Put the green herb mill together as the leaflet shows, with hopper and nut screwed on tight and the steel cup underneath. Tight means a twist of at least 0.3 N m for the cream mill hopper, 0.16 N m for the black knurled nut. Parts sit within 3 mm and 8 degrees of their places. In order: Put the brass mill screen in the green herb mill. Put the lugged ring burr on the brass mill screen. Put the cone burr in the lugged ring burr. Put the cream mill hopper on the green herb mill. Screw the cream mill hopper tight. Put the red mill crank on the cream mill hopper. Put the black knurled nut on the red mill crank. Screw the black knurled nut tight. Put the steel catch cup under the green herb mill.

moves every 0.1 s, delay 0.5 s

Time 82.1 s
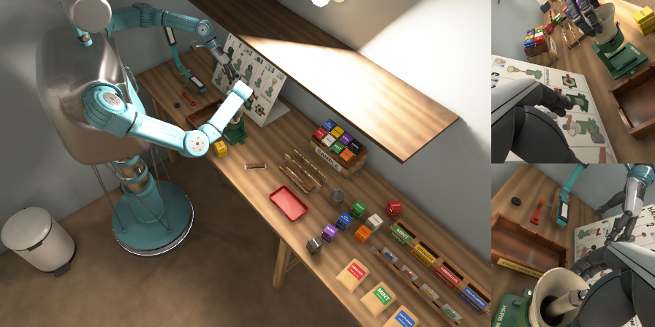C554 R484779522499600499491501600084t515498625i524597625m507596625e452741440 L471780586500600500423500563096t515512623i521394624m504394625e384721614

R501501499499552500500
R501501499499547500500
R501501499499537499500
R501501498499524499500
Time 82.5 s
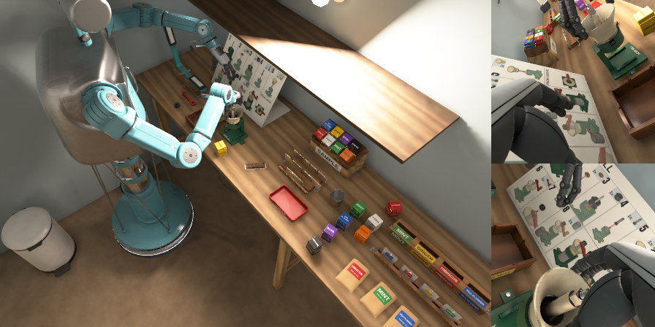C554 R484779523499600499561501579084t515498625i524597625m507596625e444750438 L471781586500600500423500563096t515512623i521394624m504394625e384721614

R501501498499511500500
hold
Rt498521501
hold
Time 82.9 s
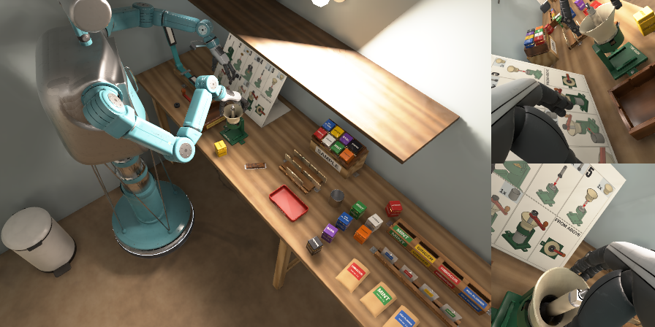C554 R484779523499600500597501524084t516498625i524597625m507596625e437754451 L471781586500600500423500563096t515512623i521394624m504394625e384721614

R500500500500500500500
hold
R500500499
hold
R500500500500500500500
Rt497520501
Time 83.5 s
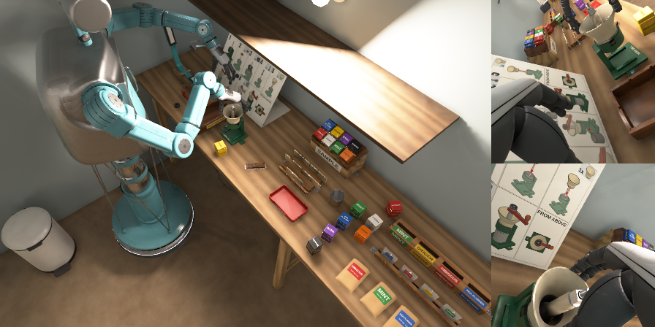C554 R484779523499600499599501514084t517498625i524597625m507596626e436754454 L471781586500600500423500563096t515512623i521394624m504394625e384721614

hold
hold
R501501498500497500500t499514501i499490501m500493500
R501501498500496499500t500504501i500497501m500498500
R501501498500496499500t500499500i500501500m500501500
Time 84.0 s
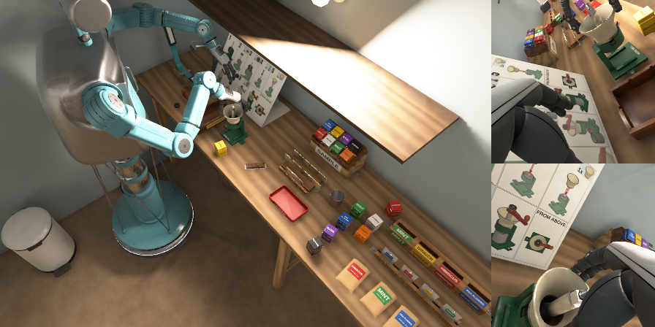C554 R484779523499600500599501513084t515498625i524597625m507596626e436754454 L471781586500600500423500563096t515512623i521394624m504394625e384721614

R501501499500496499500i500502500m500502500
R501501499500496500500t499499500i500502500m500502500
R501501499500494500500t499499500i500502500m500503500
R501500500500485500500t498495499i499502500m500507500
R500500501500474500500t498493499i499504500m500508500
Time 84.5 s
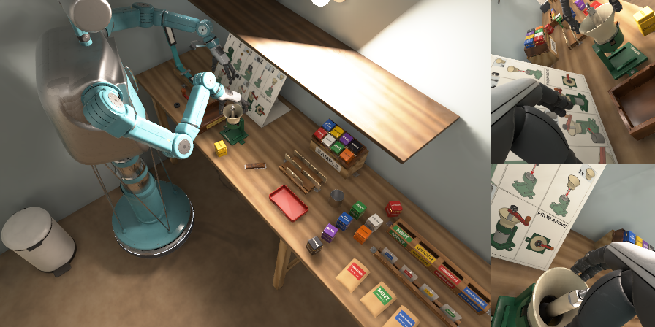C554 R484780523500600500599500516087t517495624i525598625m507596626e436754453 L471781586500600500423500563096t515512623i521394624m504394625e384721614

R500500501500461500500t499495499i499504500
R500500500500452500500i500503499
R500499500500447500500
R500499500500446501500
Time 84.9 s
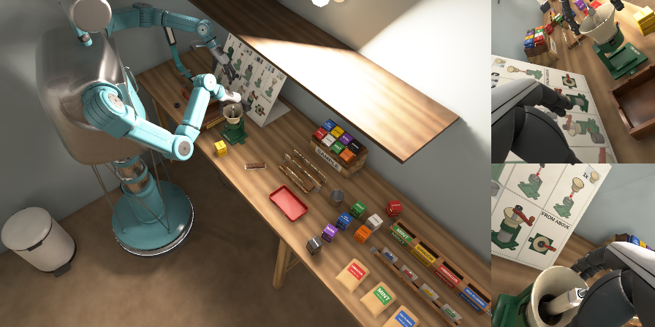C554 R485780522500600500596500527094t516492624i525601625m507600626e437754450 L471781586500600500423500563096t515512623i521394624m504394625e384721614

R500500500500446501500i500503499
R500500500500446501500
R500500500500447501500i500504499
R500500501501447501500
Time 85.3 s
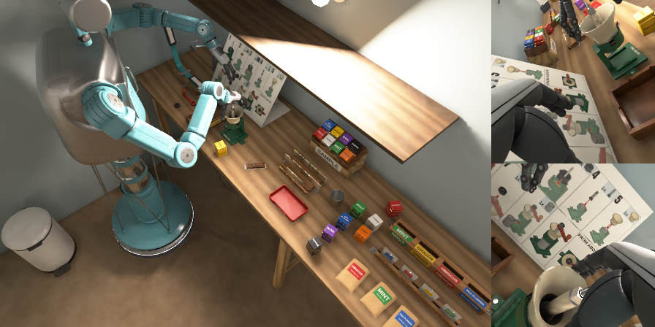C554 R485780522500600499560501580096t515487623i524603625m507606626e444750438 L471780586500600500423500563096t515512623i521394624m504394625e384721614

R501500501501446500500i500501500
R500499501500447500500i500499500
R500499501500457500500
R500500500500469500500
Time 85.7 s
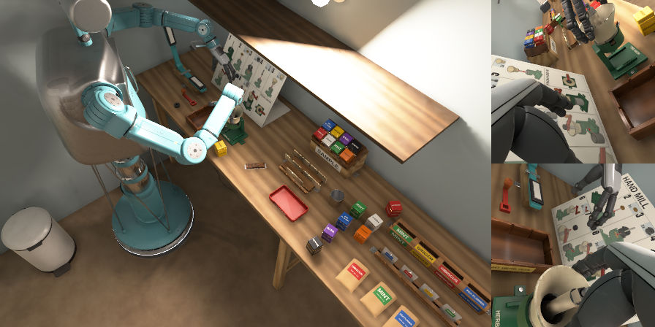C554 R485780522500600499486501599096t515487623i524606624m507606626e453739440 L471780586500600500423500563096t515512623i521394624m504394625e384721614

R500501499500483499500
hold
R501500499499499500500
Ri501505498
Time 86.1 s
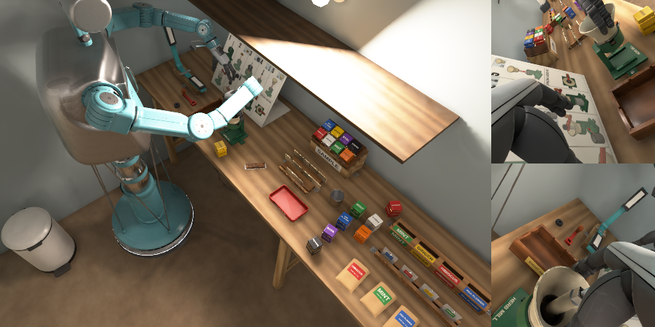C554 R485780523499600500423499564096t515487623i523603625m507606626e458727459 L471781586500600500423500563096t515512623i521394624m504394625e384721614

Ri501506498
R500501500t500503501i501503499m500498500
R500501499500502500500t500505502i500501500m500495500
R500500500500503500500i499500500
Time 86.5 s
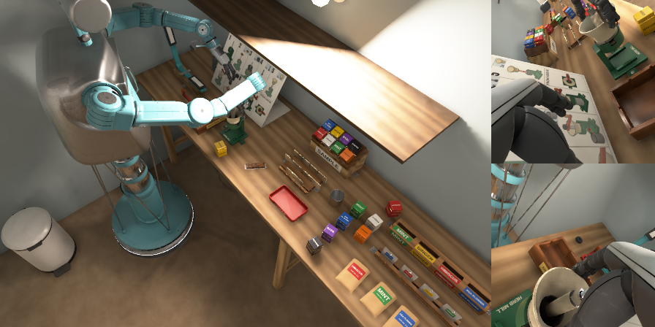C554 R485780522500600500414500552096t515487623i523602625m507606626e458723465 L471780586500600500423500563096t515512623i521394624m504394625e384721614

R500500500500503500500t500504501i500501500m500496500
R500500500500503500500t500505500i500501500m500496500
R500500500500503500500t500505500m500496500
R500500500500503500500t500499500m500496500
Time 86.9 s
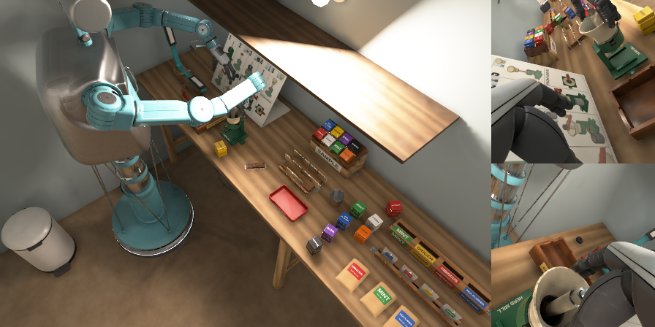C554 R485780522500600500415500553096t515490624i524605624m507604626e458723465 L471780586500600500423500563096t515512623i521394624m504394625e384721614

Rm500496500
R499500500500502500500m500496500
R500500500500503500500t500501500i500499500m500500499
R500500500500505500500t501510502i500496501m500497500
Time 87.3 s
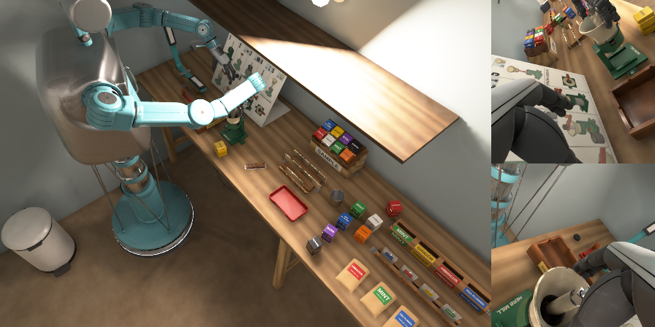C554 R485780522500600500417500556092t515495624i524605624m507598626e458724463 L471781586500600500423500563096t515512623i521394624m504394625e384721614

R500500500500514500500t501518503i500493502m500494500
R500500500501525499500t501522503i500493502m500490500
R500500499501538499500
R500501499500547500500t501520502i499493502
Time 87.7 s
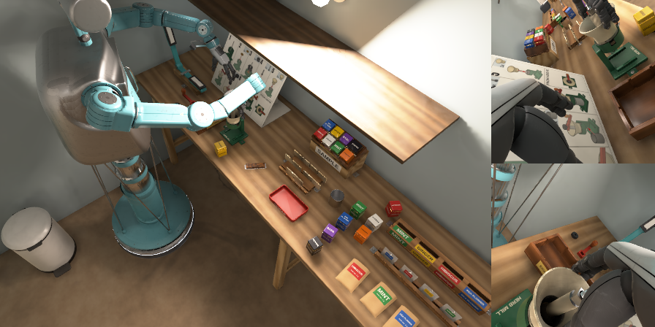C554 R485780522500600500420500559092t515492624i523603625m507596625e458725462 L471781586500600500423500563096t515512623i521394624m504394625e384721614

R500500500501552501500i499492502m499490500
R500500500501553500500t502519502
R500500500501553500500
R500500500501552500500
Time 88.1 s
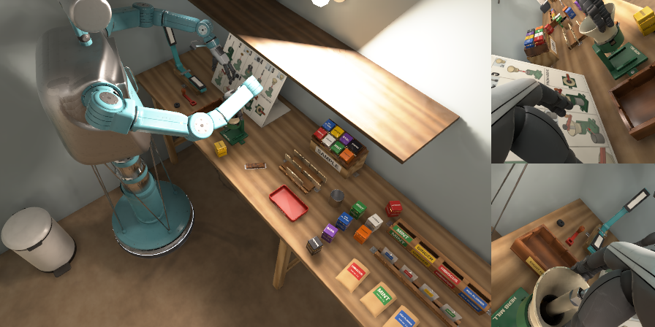C554 R485780522501600500444501583087t514496625i524601626m507595625e457733449 L471780586500600500423500563096t515512623i521394624m504394625e384721614

R500500500501553500500
R501500500501553500500
R501500500501553500500
R501499500501552499500
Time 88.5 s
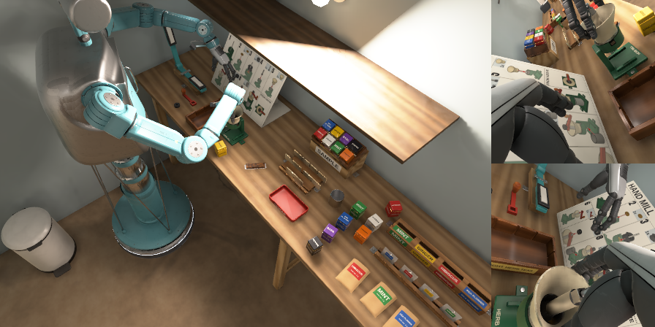C554 R485780522500600499517501599086t515497625i524601626m506595626e451743436 L471780586500600500423500563096t515512623i521394624m504394625e384721614

R501499500501543499500
R501499500500531499500
R501499499500517499500t499519502i499492502m501490500
hold
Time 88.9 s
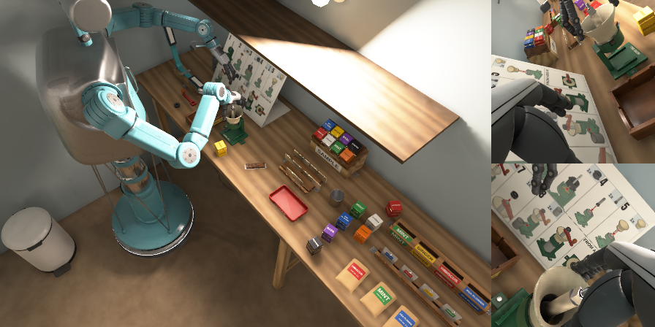C554 R484780522499600500581501559086t516497625i524601626m506595626e443751441 L471780586500600500423500563096t515512623i521394624m504394625e384721614

hold
Rt499514501i499494501m500493499
R501499500499498499500t500505501i500498501m500498500
R501499500500496500500t500499500i500501500m500501500
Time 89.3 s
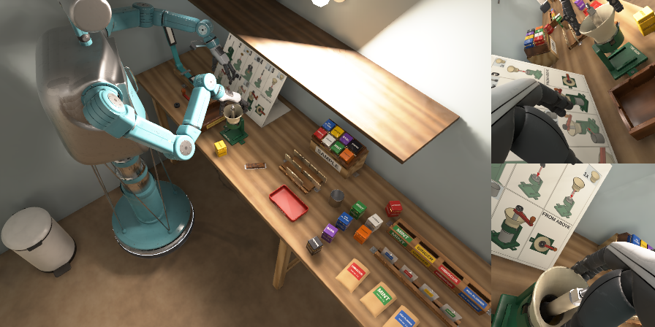C554 R484780523499600500599500516086t516496625i524600626m506595626e438754452 L471781586500600500423500563096t515512623i521394624m504394625e384721614

R500499499500494500500m500502500
R500500499500485500500t499500500i500502499m500503500
R500500500500474500500t500499500m500503500
R500500500500461500500t500497499i500502499m500506500
R499501501499451500500t499496499i500504499m500509500
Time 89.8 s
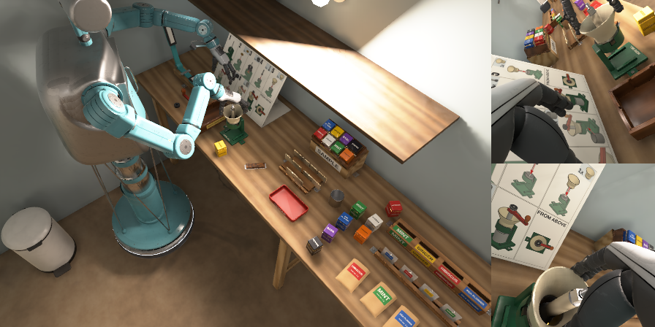C554 R485780523500600500599500516088t516494625i524600626m507594626e438753451 L471781586500600500423500563096t515512623i521394624m504394625e384721614

R498501500500447500500t499496499i501506498m500507499
R499501500500446501500i501506498
R501500500500446501500i500503499
R501500500500446500500
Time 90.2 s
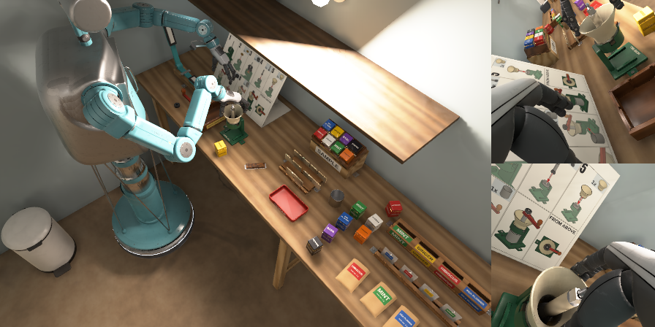C554 R485780522500600500590500543092t516492624i523601626m507598626e441752443 L471781586500600500423500563096t515512623i521394624m504394625e384721614

R501499500500446500500
R500499500500446501500
R500499501500446501500
R500500501500447501500
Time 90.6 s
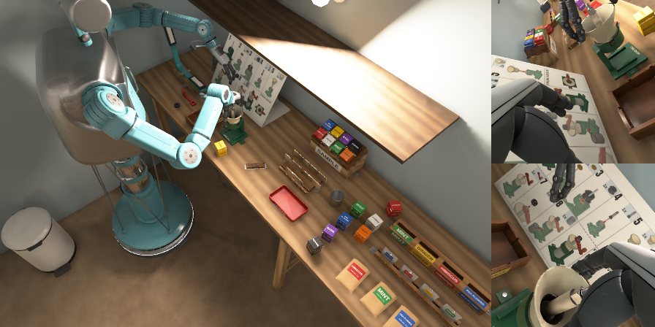C554 R485780522500600499535501594096t515488623i524606624m507606625e450744435 L471780586500600500423500563096t515512623i521394624m504394625e384721614

R500500501500456500500
R500500501500468500500
R500500499500483500500
hold
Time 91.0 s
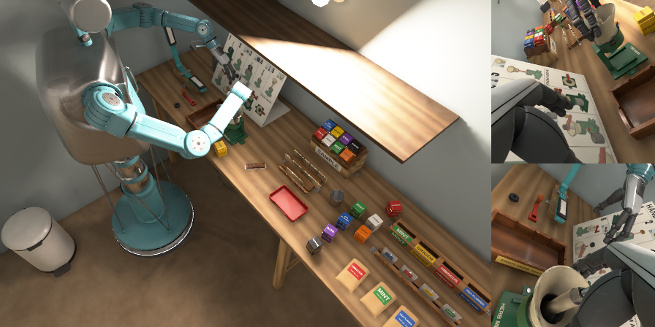C554 R485780522500600499458501591096t515488623i524606624m507606625e457733447 L471780586500600500423500563096t515512623i521394624m504394625e384721614

hold
hold
R500501501500501499500t500507501i500497501m500497500
R500501501500502499500t500509501i500495501m500495500
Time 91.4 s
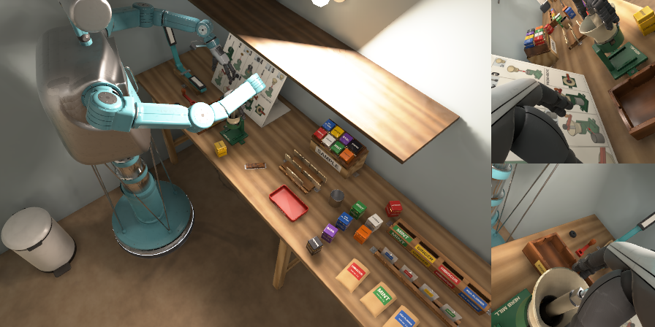C554 R485780523499600500416499554096t515488623i524606624m507606625e458723465 L471781586500600500423500563096t515512623i521394624m504394625e384721614

R501500500499503499500t500508501m500495500
R501499500499503499500t500501500i500494500m500495500
R500500501500503500500i500494500m500495500
R500500501500503500500i500499500m500495500
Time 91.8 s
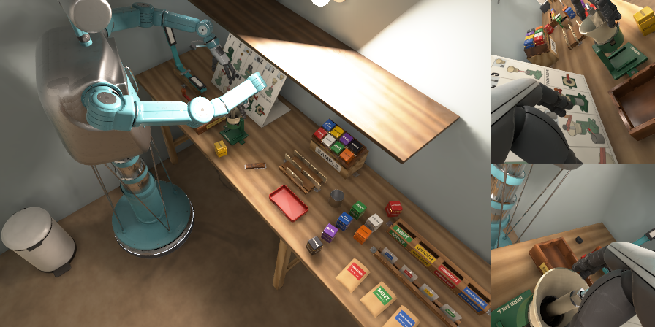C554 R485780522500600500415500552096t515488623i524606624m507606625e458723464 L471780586500600500423500563096t515512623i521394624m504394625e384721614

R500500500500503500500i500502500m500495500
R500500499500503500500m500495500
R500500500500503500500m500499500
R501500500500505500500t500510501i500494501m500497500
